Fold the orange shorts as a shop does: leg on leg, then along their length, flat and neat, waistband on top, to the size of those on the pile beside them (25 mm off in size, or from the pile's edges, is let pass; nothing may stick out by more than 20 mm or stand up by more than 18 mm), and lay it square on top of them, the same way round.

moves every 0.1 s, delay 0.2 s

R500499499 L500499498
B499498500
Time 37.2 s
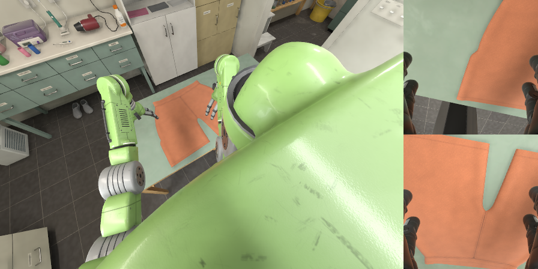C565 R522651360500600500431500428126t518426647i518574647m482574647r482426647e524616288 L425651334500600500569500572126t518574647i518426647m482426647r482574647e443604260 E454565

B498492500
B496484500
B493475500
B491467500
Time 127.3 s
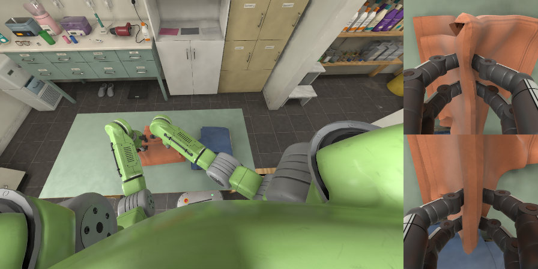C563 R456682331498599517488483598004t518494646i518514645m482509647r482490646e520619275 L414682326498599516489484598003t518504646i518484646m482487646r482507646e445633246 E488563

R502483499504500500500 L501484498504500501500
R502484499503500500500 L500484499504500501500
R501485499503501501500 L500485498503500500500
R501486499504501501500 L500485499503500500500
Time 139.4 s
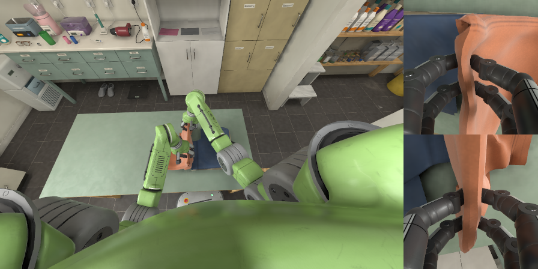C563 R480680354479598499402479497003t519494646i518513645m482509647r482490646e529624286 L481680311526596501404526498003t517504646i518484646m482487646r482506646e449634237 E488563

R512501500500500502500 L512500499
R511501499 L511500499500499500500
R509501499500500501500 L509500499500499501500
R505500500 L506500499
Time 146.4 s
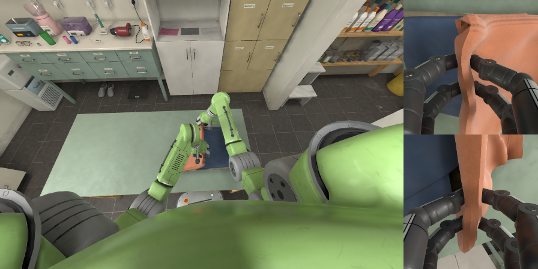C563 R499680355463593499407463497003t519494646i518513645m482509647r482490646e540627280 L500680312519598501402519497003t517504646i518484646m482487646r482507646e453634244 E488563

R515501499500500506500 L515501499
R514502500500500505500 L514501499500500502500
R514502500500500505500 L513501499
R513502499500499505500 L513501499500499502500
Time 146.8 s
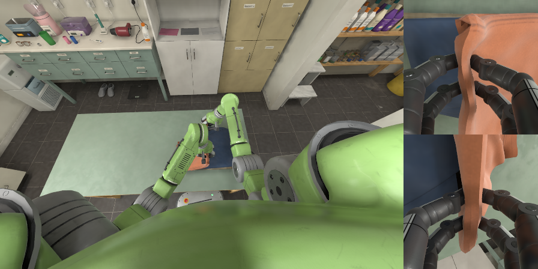C563 R506680354455589499411455497003t519494646i518513645m482509647r482490646e542628279 L506680311516599500401516497003t517504646i518484646m482487646r482507646e456634247 E488563

R512504499500499504500 L512503499
R512506499500500504500 L511505499500500501500
R511507499500500504500 L510507499500500501500
R510508499500500504500 L510508499500500501500
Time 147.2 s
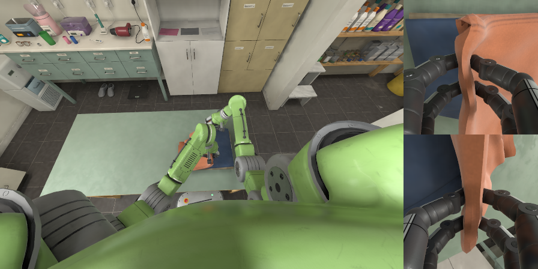C563 R511682355449586498414449497003t519494646i518513645m482509647r482490646e544629278 L512682312513599500401513497003t517504646i518484646m482487646r482507646e459633250 E488563

R509509500500500503500 L509509499500500501500
R508509500501500503500 L508509499
R507510499 L507509499500500501500
R507509499500500502500 L506509499
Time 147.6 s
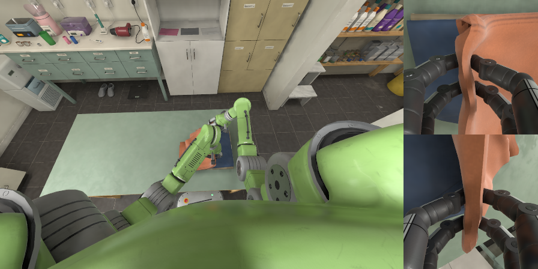C563 R515685355445583498417445497003t519494646i518513645m482509647r482490646e546630279 L516685312512599500401512497003t517504646i518484646m482487646r482507646e461634252 E488563

R506508499500500502500 L506508499
R505507499 L505507498501499500500
R503505499500500501500 L503504498
R501501499
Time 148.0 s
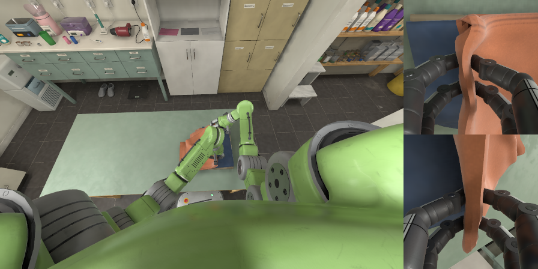C563 R518689355442582498418442497003t519494646i518513645m482509647r482491646e547631279 L518689312510599500401510497003t517504646i518484646m482487646r482507646e463634253 E488563

L499499499500500500500
hold
hold
hold
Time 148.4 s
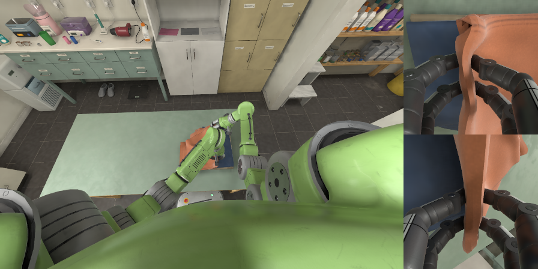C563 R519691355442581498419442498003t519494646i518513645m482509647r482491646e547631280 L519691312510599500401510497003t517504646i518484646m482487646r482507646e463634253 E488563

hold
R499499499
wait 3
R502500499500500501500 L502501499
R504502499 L505502499
R507503500500500502500 L507503499
R508504500500500503500 L507504500
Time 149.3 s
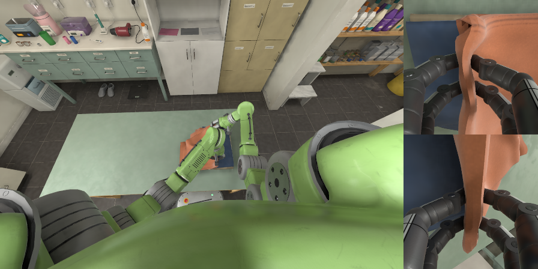C563 R519691355441581498419441498003t519494646i518513645m482509647r482491646e548631280 L520691312510599500401510497003t517504646i518484646m482487646r482507646e463634253 E488563

R508505499500500503500 L508505499
R509505499500500503500 L509505499
R510505500501500503500 L510505499
R511506500501500503500 L510505499
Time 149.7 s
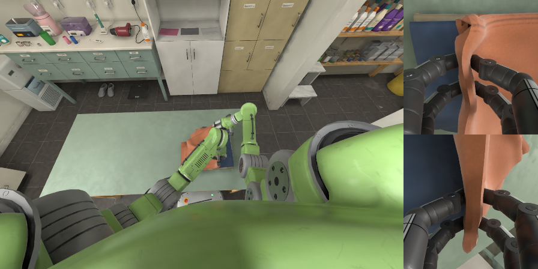C563 R522693355438579498421438498003t519494646i518513645m482509647r482491646e549631281 L523693312510600500401510497003t517504646i518484646m482487646r482507646e465634255 E488563

R510507499500500503500 L510506499
R511506500500500503500 L511506499
R511507499500500503500 L511506499
R512506500500500503500 L512506499
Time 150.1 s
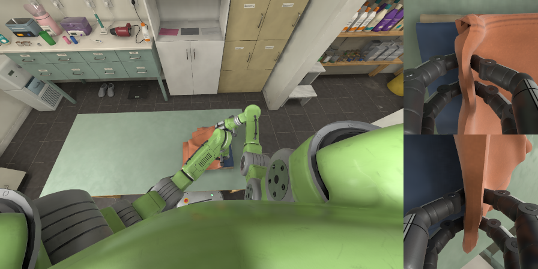C563 R527696355435576498424435498003t519494646i518513645m482509647r482491646e551631283 L527696312510600500401510497003t517504646i518484646m482487646r482507646e468634256 E488563

R511506499500500503500 L511506499
R511505500500500503500 L511506499
R510506499 L510506499
R510506499500500502500 L509505499
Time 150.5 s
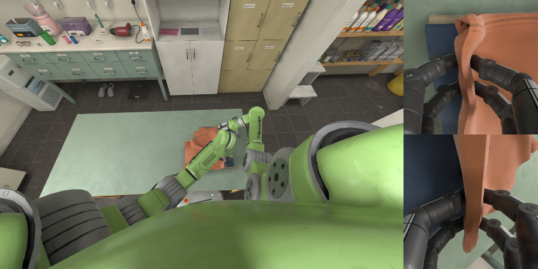C563 R532699355432573498427432498003t519494646i518513645m482509647r482491646e554631286 L532699312510600500401510497003t517504646i518484646m482487646r482507646e471633258 E488563

R509505500501500502500 L508504499
R508504499500500502500 L508504499
R507503499500500502500 L507504499
R506503499 L506503499
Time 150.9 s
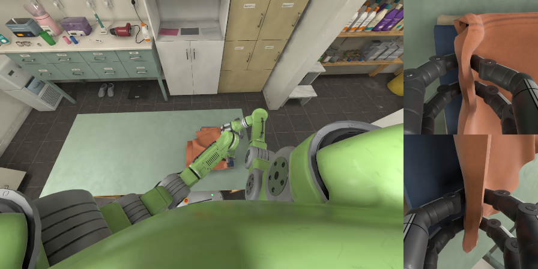C563 R535701355430571498429430498003t519494646i518513645m482509648r482491646e556631288 L536701312510600500401510497003t517504646i518484646m482487646r482507646e473633259 E488563

L503502499
hold
L500500499
hold
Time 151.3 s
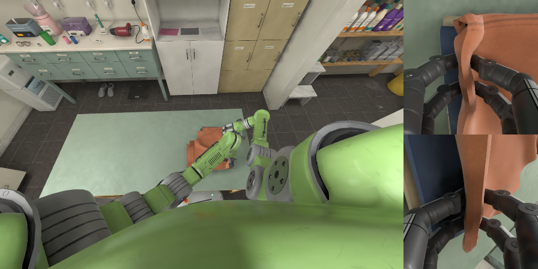C563 R538703356428570497430428498003t519494646i518513645m482509648r482491646e558631290 L538702313510600500401510497003t517504646i518484646m482487646r482507646e475632260 E488563

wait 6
R501500500 L501500499
R502501500500500501500 L502501499
R503501501 L503502500
R504501501500500501500 L504502500
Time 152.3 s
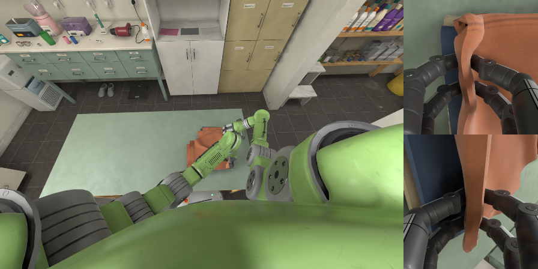C563 R538703356428570497430428498003t519494646i518513645m482509648r482491646e558631290 L539702313510600500401510497003t517504646i518484646m482487646r482507646e476632261 E488563

R505501501 L504502501500500499500
R505502501501501502500 L505503501
R505502501 L505504501
R506502501500500501500 L505504501
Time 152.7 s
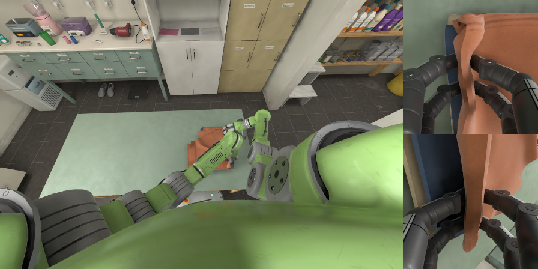C563 R540704356427569497431427498003t519494646i518513645m482510648r482491646e560630292 L540703314510599500401510497003t517504646i518484646m482487646r482507646e477632262 E488563

R506502501500500501500 L505504501500500499500
R505502502500500501500 L505505501
R504503501500500501500 L505506501
R505502502500500501500 L505506501
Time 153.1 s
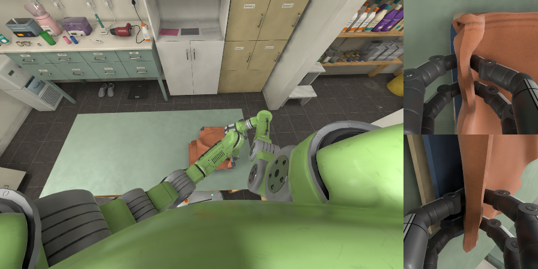C563 R543705357426567498433426498003t519494646i518513645m482510648r482491646e562629295 L543703315511599501401511497003t517503646i518484646m482487646r482507646e479631263 E488563

R505502501 L504506500
R504502501 L503507500499500499500
hold
R502501500 L502506499
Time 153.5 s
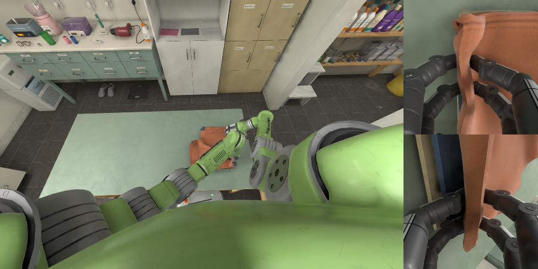C563 R544705358425566498434425498003t519494646i518513645m482510648r482491646e564628297 L544704315511599501401511497003t517503645i518484646m482487646r482507646e481630265 E488563

Lr500462473
hold
R501500500m500458470r500536475 L501506499
R501499500t499516490i500474486m500469481r500526485
R501498500t499496498i500495497m500495494r500503496 L501505499
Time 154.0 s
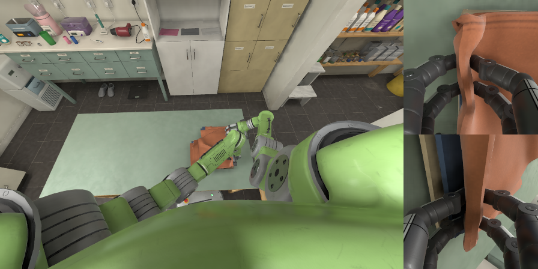C563 R545706358425566498434425498003t519494646i518513645m482510648r482491646e564628298 L545704315511599500401511496003t517503645i518484646m482487646r482507646e481630265 E488563

R501497500t500482501i500511501m500514499r500486501 L501504499
R501497500t500480501i500514502m500517499r500482501
R501496500t500482501i500516502m500518501r500482502 L500503499
R500497499t500486501i500508501m500509500r500490501 L500502498
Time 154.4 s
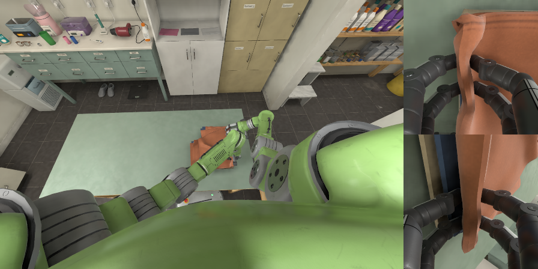C563 R545705358425566498434425498016t519485646i518516645m482515646r482485645e564628297 L545704315511599500401511497003t517503645i518484646m482487646r482507646e481630265 E488563

R500498498t500488501i500502500m500502500r500493501
R499498497i500499500r500495501 L499501499
R499498497t500499501i500496499m500496500r500503500 L499500499
R499497498t500507499i500489497m500490497r500512497
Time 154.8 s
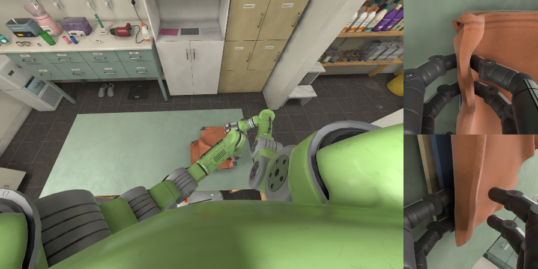C563 R545703358425566498434425498038t519473645i518527647m482527646r482472647e563628296 L545703315512599500401512497003t517503645i518484646m482487646r482507646e480630264 E488563

R500497498t500514497i500481494m500482494r500522493 L500500498
R500496498t500516495i500480493m500480493r500522492 L499499498
Rt500495502i500508503m500508503r500491503
R499498499i500516505m500515505r500483505 L499500499
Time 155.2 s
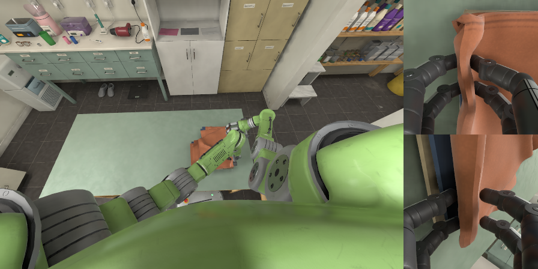C563 R545702358425566498434425498016t519482644i518514643m482515643r482487643e563628295 L545703315512599500401512497003t517503645i518484646m482487646r482507646e480630264 E488563

Rt500487504i500519505m500516505r500481505
Rt500496501i500508501m500507501r500493501
Ri500502500m500501500r500499500
R502499499i500499500
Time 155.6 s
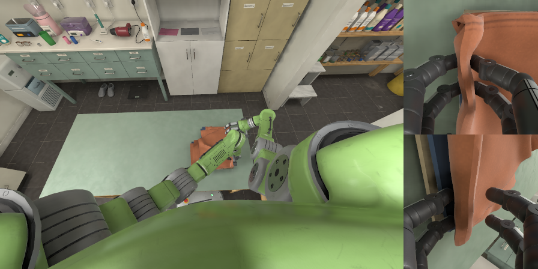C563 R545702358425566498434425498039t519473647i518527647m482528647r482472647e563628295 L544703315512599500401512497003t517503645i518484646m482487646r482507646e480630264 E488563

R506499499r500502500
R510499499i500499500m500499500
R512499499
R513499499
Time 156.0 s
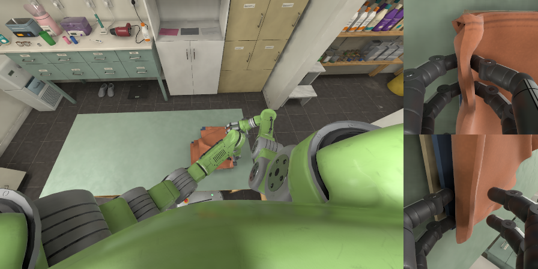C563 R546702358425566498434425498037t519473647i518527647m482527647r482473647e563628296 L544703315512599500401512497003t517503645i518484646m482487646r482507646e480630264 E488563

R514499500500500500500
R514497499
R514495499500500499500
R513492498500500498500
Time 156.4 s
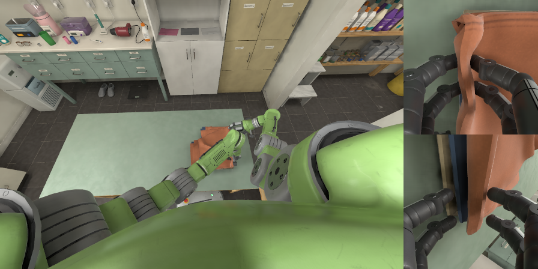C563 R553702358425566498434425498037t519474647i518526647m482526647r482474647e567626298 L544703315512599500401512497003t517503645i518484646m482487646r482507646e480630264 E488563

R512489498500500497500
R510487497500500496500
R510486498500500496500
R508487497500500497500
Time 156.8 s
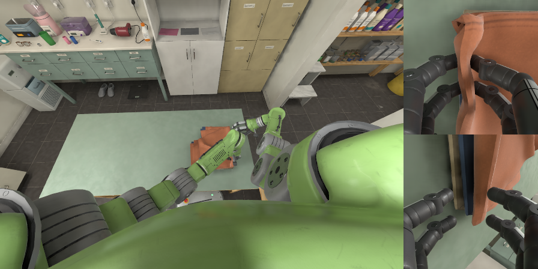C563 R558698358427569498431427498037t519474647i518526647m482526647r482474647e568625297 L544703315512599500401512497003t517503645i518484646m482487646r482507646e480630264 E488563

R508488498500499497500
R508489498500499497500
R507490498500500498500
R505492498500500498500
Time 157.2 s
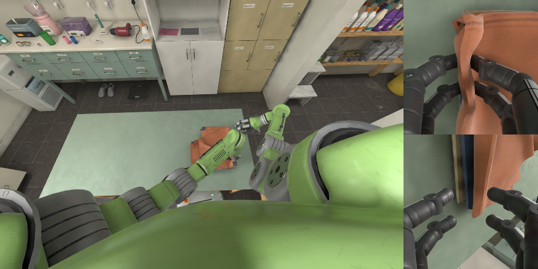C563 R562694357430572498428430498037t519474647i518526647m482526647r482474647e568624296 L544703315512599500401512497003t517503645i518484646m482487646r482507646e480630264 E488563

R502496498500500499500
hold
hold
hold
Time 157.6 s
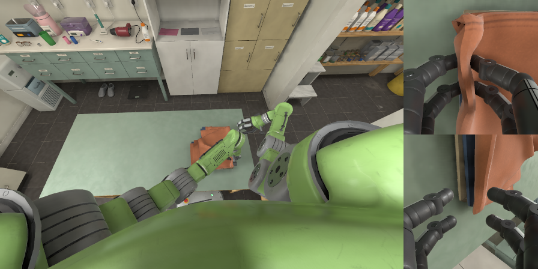C563 R564692357432573498427432498037t519474647i518526647m482526647r482474647e568623295 L544703315512599500401512497003t517503645i518484646m482487646r482507646e480630264 E488563

L501500499501500500500t501478486i500535480m500536478r500466477
L502500499t501497495i500517492m500517491r500487491
L502500499t501519500i500494499m500491499r500514499
L503500499t501526501i500485501m500482500r500523500
L503499499t501526502i500480502m500478501r500525501
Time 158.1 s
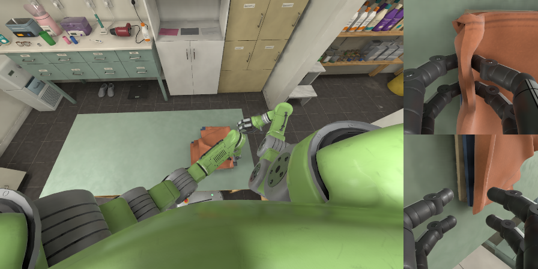C563 R564692357432573498427432498037t519474647i518526647m482526647r482474647e568623295 L545703315511599501401512497007t518509645i518486645m482487645r482510645e480630264 E488563

L502498499t500520501i500486502r500519501
L501499499t500513500i500495500m500494500r500513500
L501499499t500508500m500500501
L502499499t500497500i500507499m500507499r500495500
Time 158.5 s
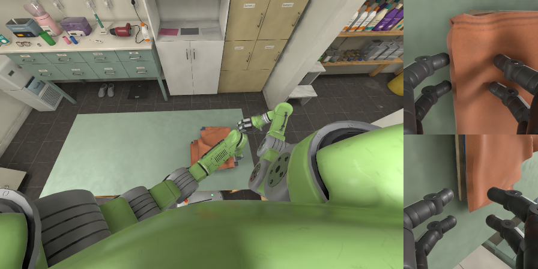C563 R563692357432573498427432498037t519474647i518526647m482526647r482474647e568623295 L546703315511599501401512497050t519534646i518468647m482468646r482532646e480630264 E488563

L502499499t500483497i500520495m500520495r500478496
L502499499t500472493i500533488m500533488r500464489
L502499499t500472491i500533485m500533486r500463485
L502499499t500484496i500518493m500518493r500480493
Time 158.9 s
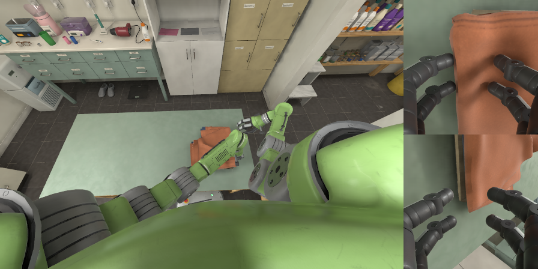C563 R563692357432573498427432498037t519474647i518526647m482526647r482474647e568623295 L547703315512599501401512497032t518528645i518479644m482479644r482523645e482629265 E488563

L502499499t500495501i500503502m500505501r500492500
L502499499t500498502i500499504m500500503r500496501
L502499499t500500501i500498503m500499502r500498501
Lt500500501i500498502m500499502r500499501
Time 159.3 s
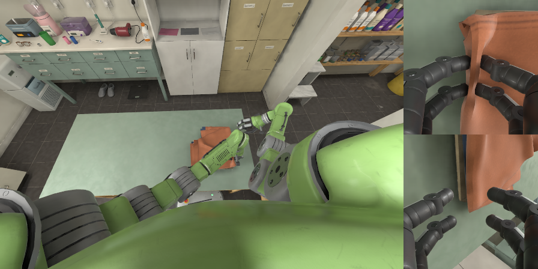C563 R563692357432573498427432498037t519474647i518526647m482526647r482474647e568623295 L548703315512599501401512497005t518514643i518493641m482491642r482511643e482629265 E488563

Lt500501501i500498502m500499502r500500501
L499499499i500497502m500498502r500501501
R499499499 Lt500501501r500501501
Li500498501m500499501r500501501
Lm500499501r500501501
